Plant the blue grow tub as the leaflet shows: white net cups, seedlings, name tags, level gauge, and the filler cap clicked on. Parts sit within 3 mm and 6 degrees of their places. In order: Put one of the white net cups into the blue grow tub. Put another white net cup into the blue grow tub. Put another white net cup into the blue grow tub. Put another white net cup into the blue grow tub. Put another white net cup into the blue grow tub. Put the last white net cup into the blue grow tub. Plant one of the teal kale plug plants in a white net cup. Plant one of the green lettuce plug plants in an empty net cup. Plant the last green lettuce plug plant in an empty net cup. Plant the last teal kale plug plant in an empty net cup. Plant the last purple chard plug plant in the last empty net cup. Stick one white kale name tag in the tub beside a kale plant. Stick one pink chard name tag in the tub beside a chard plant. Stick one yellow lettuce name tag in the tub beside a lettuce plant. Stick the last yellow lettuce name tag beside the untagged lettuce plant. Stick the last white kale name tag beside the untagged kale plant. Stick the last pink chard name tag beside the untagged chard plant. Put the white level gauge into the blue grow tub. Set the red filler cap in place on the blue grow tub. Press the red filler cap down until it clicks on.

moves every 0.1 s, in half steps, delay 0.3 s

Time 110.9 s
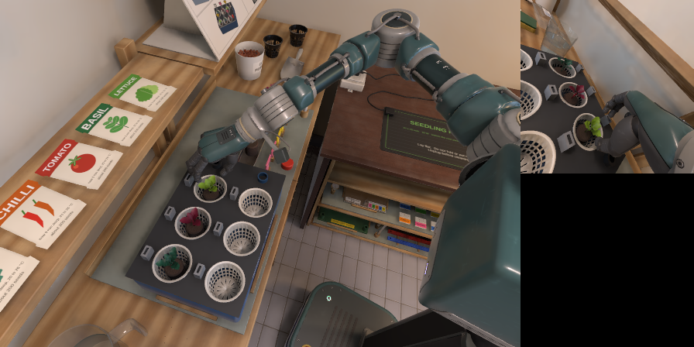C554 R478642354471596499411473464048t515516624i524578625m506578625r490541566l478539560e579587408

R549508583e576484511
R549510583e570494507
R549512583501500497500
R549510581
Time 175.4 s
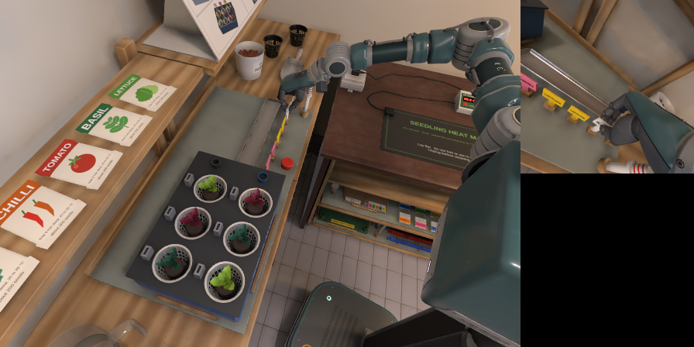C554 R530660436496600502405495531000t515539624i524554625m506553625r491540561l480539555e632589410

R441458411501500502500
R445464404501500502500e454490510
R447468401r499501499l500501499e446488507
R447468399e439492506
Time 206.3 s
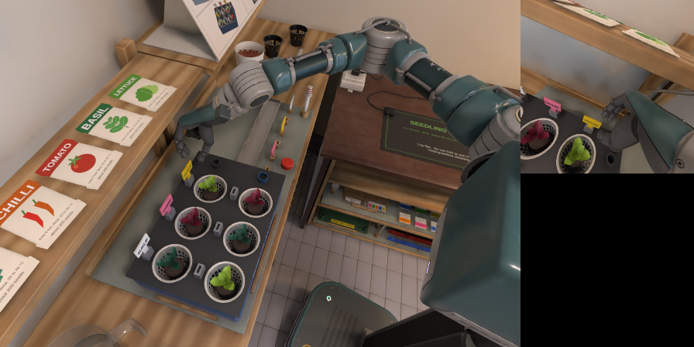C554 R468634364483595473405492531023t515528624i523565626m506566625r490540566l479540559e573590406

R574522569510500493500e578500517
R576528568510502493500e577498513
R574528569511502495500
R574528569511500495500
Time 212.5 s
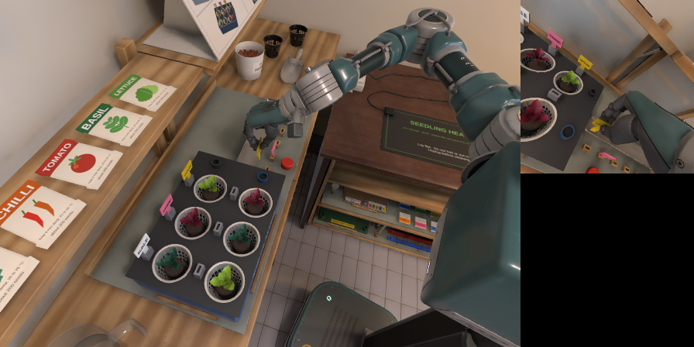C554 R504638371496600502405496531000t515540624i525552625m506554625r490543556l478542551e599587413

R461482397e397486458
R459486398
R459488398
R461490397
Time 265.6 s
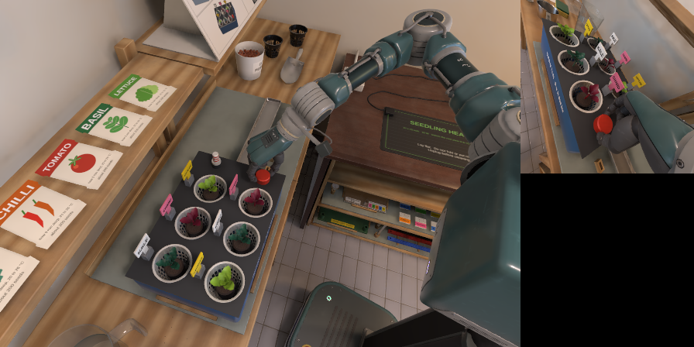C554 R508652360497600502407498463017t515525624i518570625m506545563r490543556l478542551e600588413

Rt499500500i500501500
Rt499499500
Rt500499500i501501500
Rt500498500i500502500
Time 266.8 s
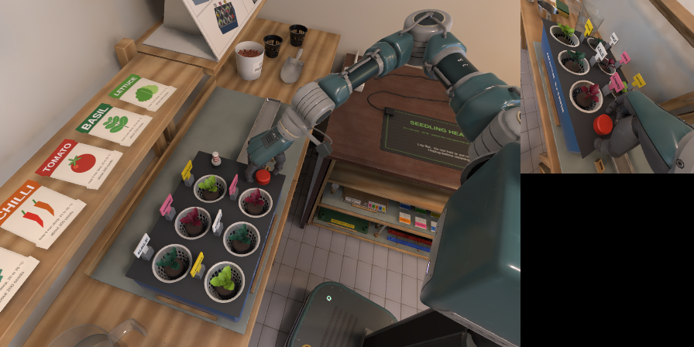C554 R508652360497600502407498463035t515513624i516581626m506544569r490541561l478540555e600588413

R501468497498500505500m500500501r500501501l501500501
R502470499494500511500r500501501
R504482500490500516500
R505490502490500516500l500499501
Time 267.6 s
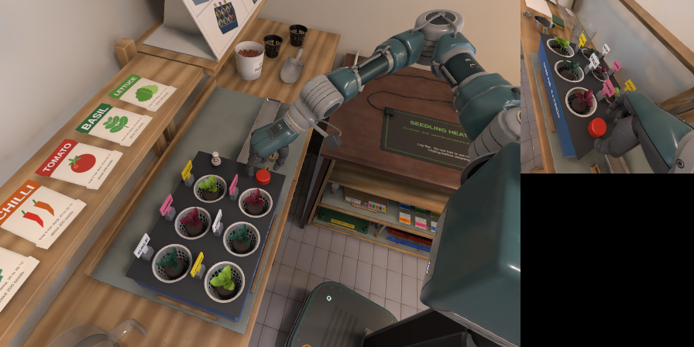C554 R509646360486599496408486463035t515513624i515580626m506544574r490540566l479540559e607588413

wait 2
Rt500501500i500501500
Rt516509501i500510499m499500505r500500502
Rt541528494i503530494m498510532r499500517l500499504
Rt552550478i506546485m497554551r496526548l497508529
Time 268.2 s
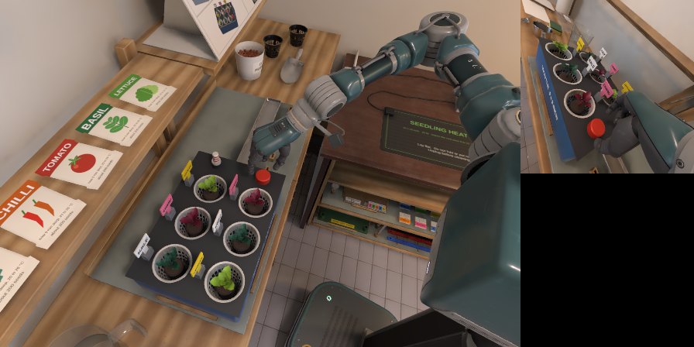C554 R509646360483598494409482463035t515513624i515580626m506544574r490540566l479539560e609589413

Rt537565461i509549474m498598527r492578546l487543544
Rt497567454i509532478m500596493r493598515l479573526
Rt484544468i506514488m501557476r496576484l483569500
Rt490518486i502504496m501512491r501524488l494536489
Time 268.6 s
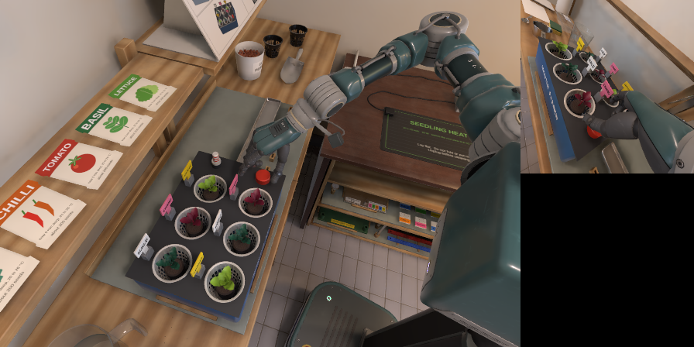C554 R509646360483598494409482464033t565549613i519619616m503573622r488550603l480541579e609589413

Rt498501500i497494506m500493506r501503497l499513491
Rt499485510i491465525m499456520r501476514l501497502
Rt488471514i490433529m500413502r503433510l506464512
Rt477459508i494423518m502409465r506409476l515430495
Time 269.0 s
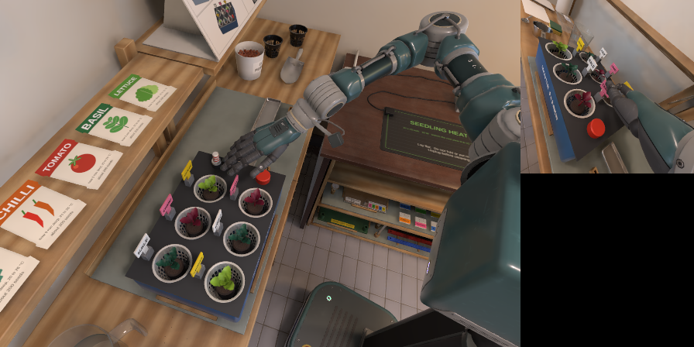C554 R509646360483598494409482463028t559602575i526641599m504648607r483637605l459615593e609589413

Rt468457495i500442505m503443454r506431451l516433467
Ri501474497r503472453l505462460
Rt486484494l505491472
Rt495497498i500496499m500499494r500500493
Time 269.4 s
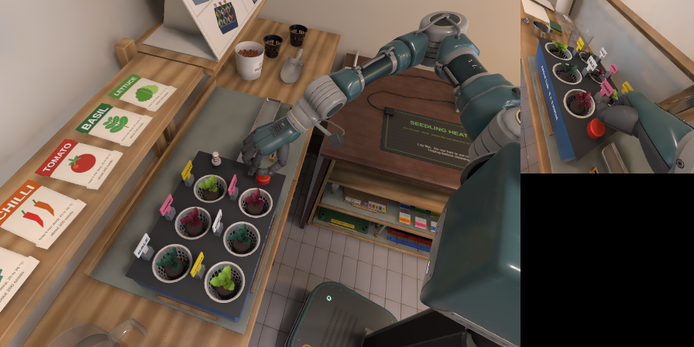C554 R509646360483598494409482464000t541568588i515568629m505550597r488552602l473560598e609589413

Rt498498499i500497499m500500495l501500495
Rt498498499i500498499
Ri500498499
Rt499499500i500499500
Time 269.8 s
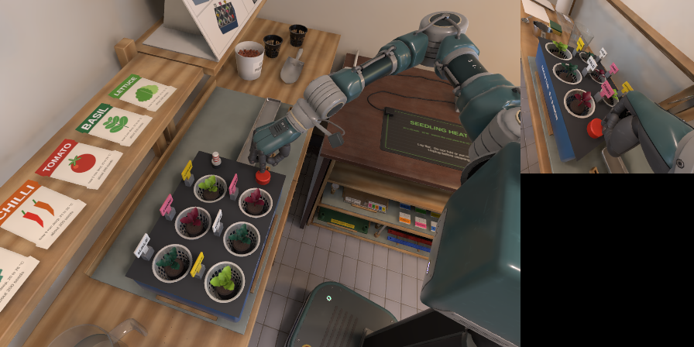C554 R509646360483598494409482464000t523546581i517551625m506544577r490540567l477538561e609589413

R501502497
R500508496i500499500
R500514496
R500516496499498498500
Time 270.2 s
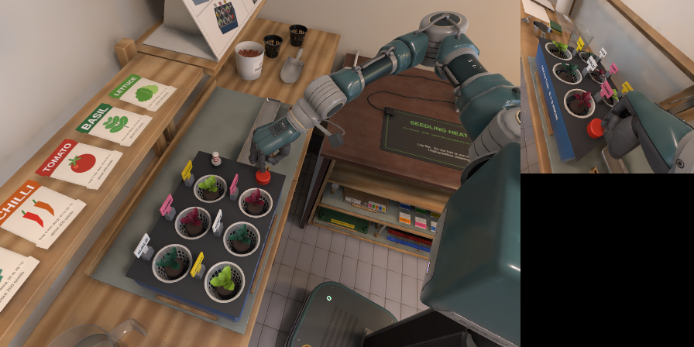C554 R509646360483598494409482463000t521544580i517549625m506544575r490540566l477538559e609589413

R501518497
R501518497
R501520497
hold
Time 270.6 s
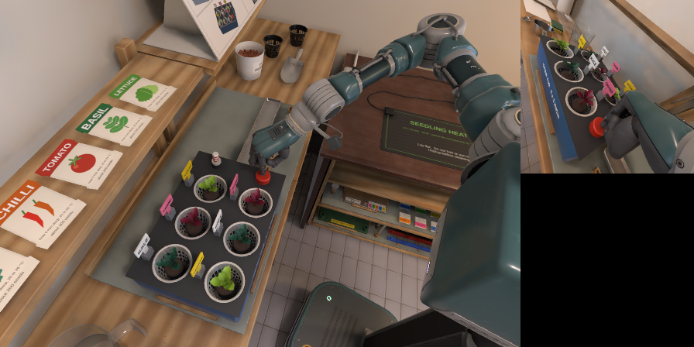C554 R508649360483598493409482463000t521544580i517548624m506544575r490540566l477538559e609590413

Ri500502501
R504518498
hold
Ri499503501
hold
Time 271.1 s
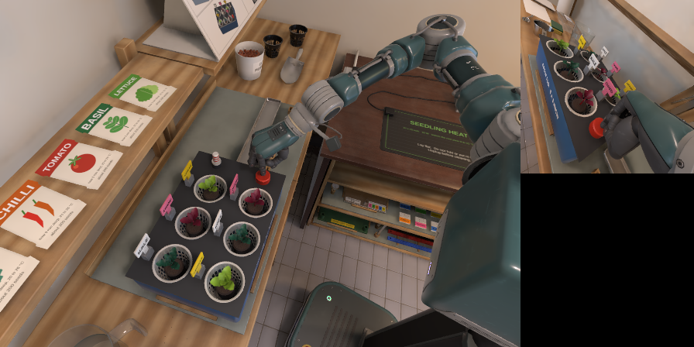C554 R508649360482598493409481463000t521544580i518546624m506544575r490540566l477538559e608590413

Ri499504501
hold
Ri499505501
hold
R504510498
R504492500
R509470509i499506502e519476502
R516444530i499504501
R527434549i500501500
R534434559
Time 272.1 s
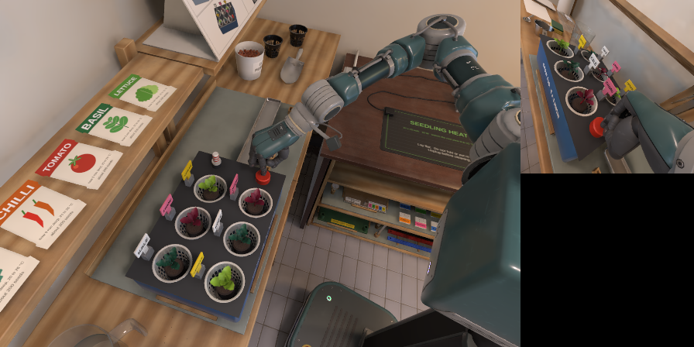C554 R509649361483598493409482463000t521544580i517547624m506544575r490540566l477538559e609590413

R534438564i500497499
R532444564500500500500i500499500
R529452562
R525466548
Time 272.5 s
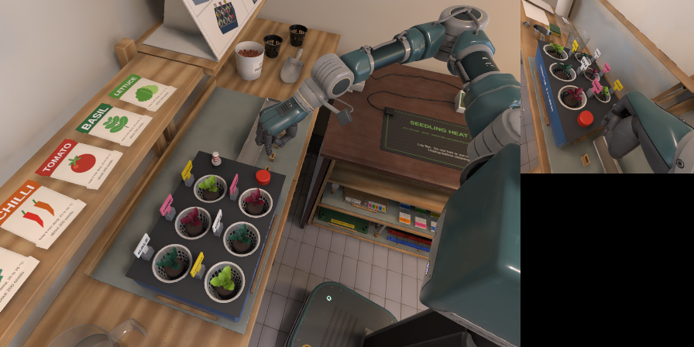C554 R513637370483598494409482463000t521544580i517549625m506544575r490540566l477538559e619585413

R517482532
R509494514
R502500504
hold
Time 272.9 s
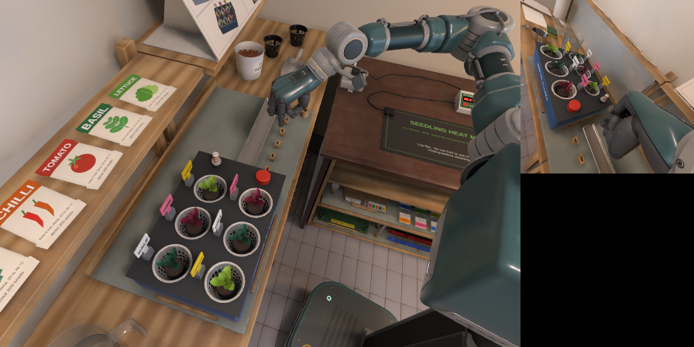C554 R520627383483598494409482463000t521544580i517548625m506544575r490540566l477538559e630584411

hold
hold
hold
hold
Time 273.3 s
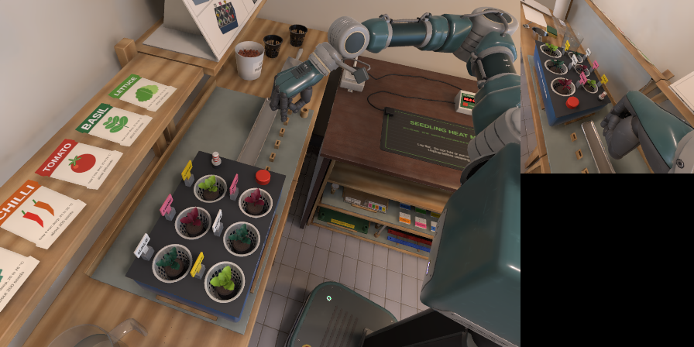C554 R521626386483598494409482463000t521544580i517548625m506544575r490540566l477538559e631584410

hold
R501500497
hold
hold
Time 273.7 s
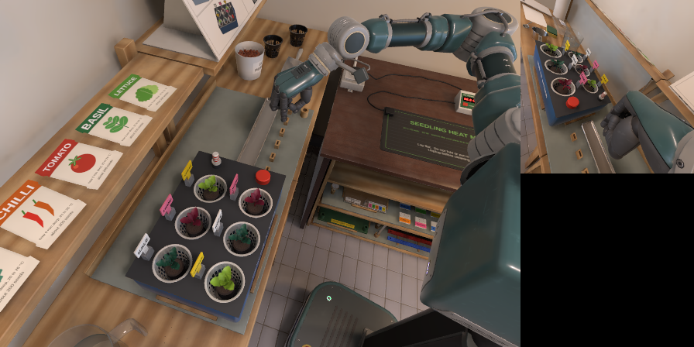C554 R521626386483598494409482463000t521544580i517548625m506544575r490540566l477538559e631584410

hold
hold
hold
hold
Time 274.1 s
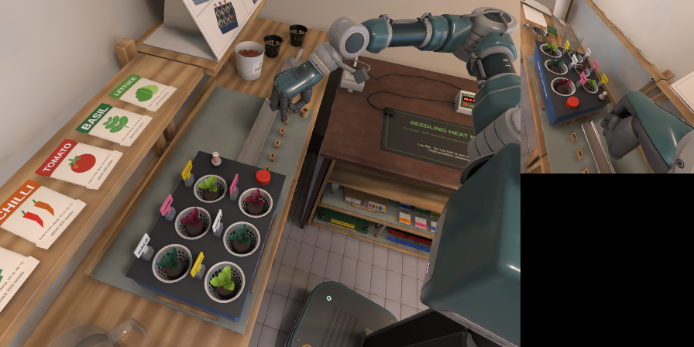C554 R521626386483598494409482463000t521544580i517548625m506544575r490540566l477538559e631584410

done
